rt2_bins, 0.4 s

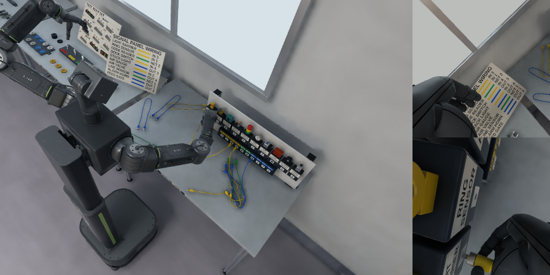R 688 -106 145, 53 76 -39, -7 -42 -91, 3, tips 14 27 90, 15 46 93, 6 38 53, -8 36 47, -18 35 42. L 290 445 587, 0 0 -100, -100 0 0, 81, tips 13 10 103, 18 -89 104, 3 -90 105, -11 -90 102, -24 -88 86. Base. Camera -246 -717 1390, 52 32 -79, 65 -75 13

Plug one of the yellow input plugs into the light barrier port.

0 132 129 129 128 127 128 255 128 132 125 128 125 125 128 128 128 128 128 128 128 128 128 128 128 128 128 128 128 0 128 128 128 128 128 128 128 128 128 128 128 128 128 128 128 128 128 128
